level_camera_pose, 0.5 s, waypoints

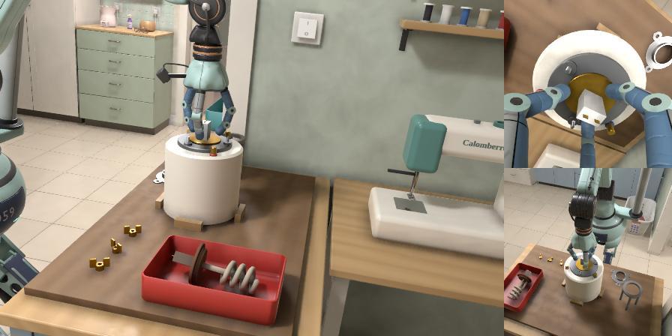R -76 281 949, 2 100 1, 18 -1 98, 49, tips 0 -33 146, 28 16 146, -28 16 146. Base. Camera 494, 3 36 93, 100 -10 0
R481570487502600501518499598049t500500500i500500500m500500500 B500500500

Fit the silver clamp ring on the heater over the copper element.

R476560497502600501518499598068t500491500i508505500m492505500
